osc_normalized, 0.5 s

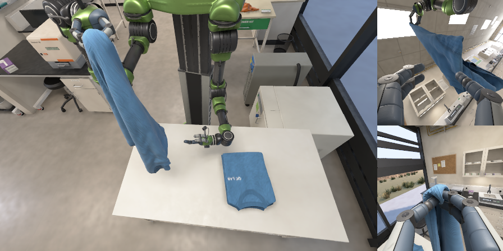R 599 16 1760, 74 67 -3, 67 -74 0, 0, tips 0 -10 145, 12 6 147, -12 5 146. L 490 180 1184, 52 -53 67, 10 -74 -66, 59, tips 0 39 145, 12 -38 146, -12 -38 146. Base. Camera 881 370 1960, -50 -25 -83, -34 94 -8

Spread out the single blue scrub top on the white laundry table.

[0.000, 0.000, 0.000, 0.000, 0.000, 0.000, 1.00, 0.000, 0.000, 0.000, 0.000, 0.000, 0.000, 0.000, 0.000, 0.000, 0.041, -0.243, -0.016, 0.013, -0.383, 0.249, 0.06, 0.000, 0.000, 0.000, 0.000, 0.000, 0.000, 0.000, 0.000, 0.000, 0.000, 0.000, 0.000]
